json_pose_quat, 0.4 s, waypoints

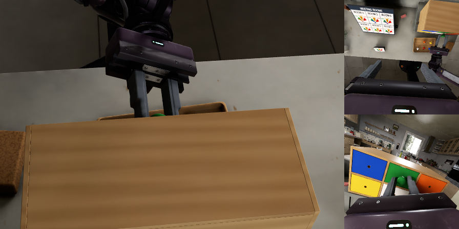R 595 -20 212, 100 0 0, 0 -90 43, 31. L 500 247 483, 0 0 -100, 0 -100 0, 110. Camera 1000 -68 754, -60 10 -79, 11 99 4
{"right": {"position": [0.595, -0.020, 0.212], "rotation": [0.156, 0.689, 0.154, 0.690], "gripper": 0.031}, "left": {"position": [0.500, 0.247, 0.483], "rotation": [0.001, 1.000, 0.000, -0.001], "gripper": 0.110}}

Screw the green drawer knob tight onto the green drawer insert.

{"right": {"rotation": [0.155, 0.689, 0.154, 0.691], "gripper": 0.021}, "left": {"position": [0.499, 0.246, 0.483], "rotation": [0.000, 1.000, 0.000, 0.000]}}
